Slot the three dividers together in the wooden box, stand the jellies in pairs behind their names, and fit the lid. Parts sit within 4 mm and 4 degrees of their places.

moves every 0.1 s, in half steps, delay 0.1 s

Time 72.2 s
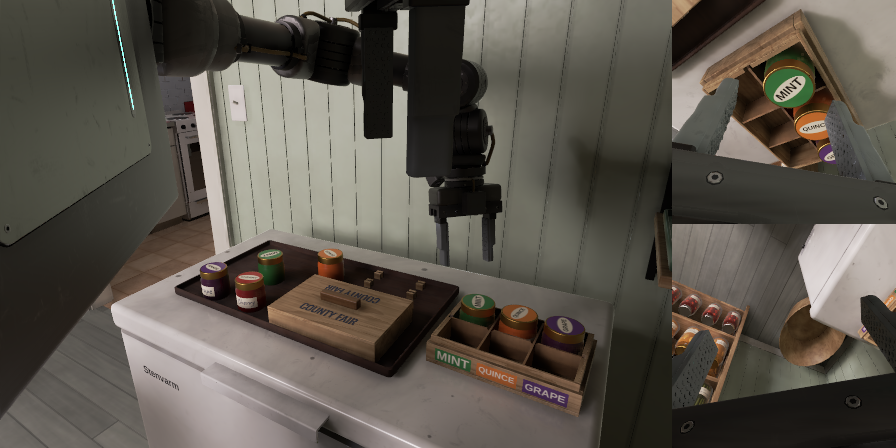C520 R511510318500600500489500599110e534430261 L553579423504598480599500516067e496492457

L406500585
L406500585e402482545
L406500585
L406500585
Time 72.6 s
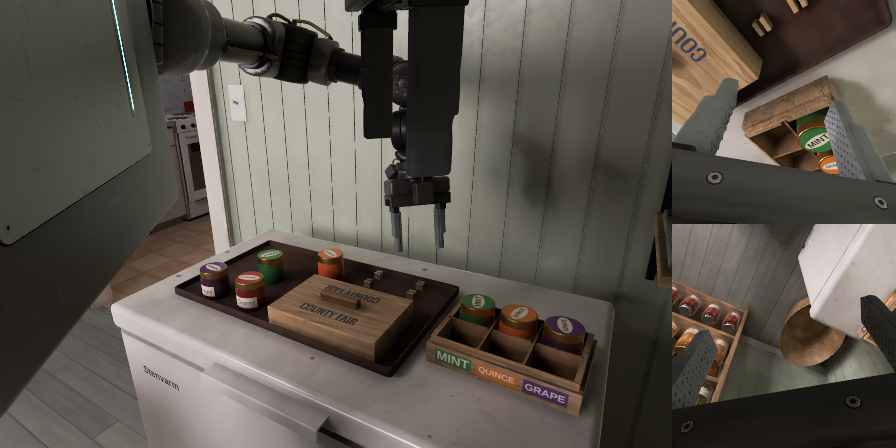C520 R511510318500600500489500599110e535430261 L536579439504598480599500516067e478491467

L408500583
L408500583
L406500585
L406500585
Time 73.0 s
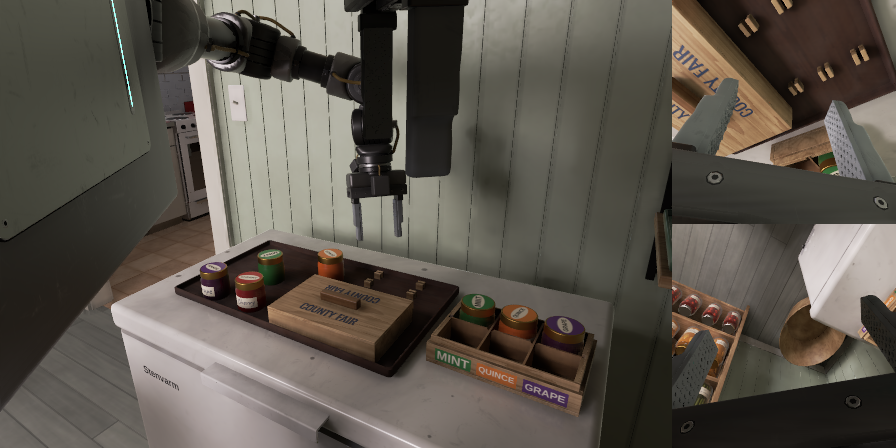C520 R511510318500600500489500599110e535429261 L519579455504598479599500516067e460488473

L409500582
L414502578
L427506565
L448510547
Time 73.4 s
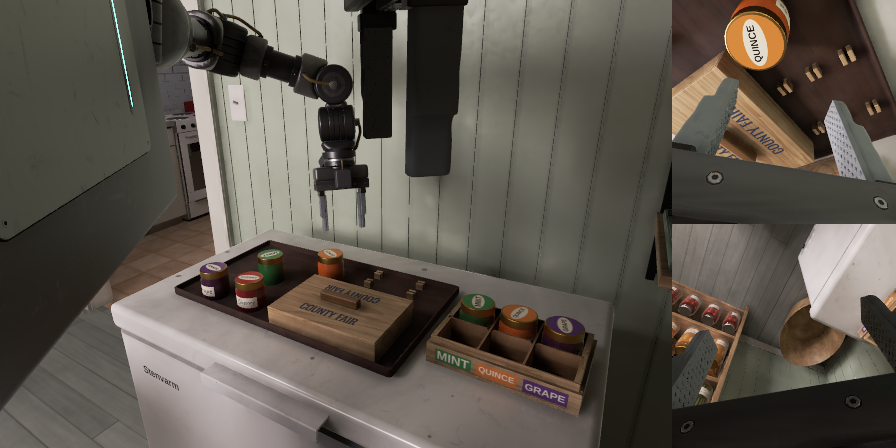C520 R511510318500600500489500599110e535429261 L502580471503598479599500516067e445486474

L470510526
L488506511
hold
hold
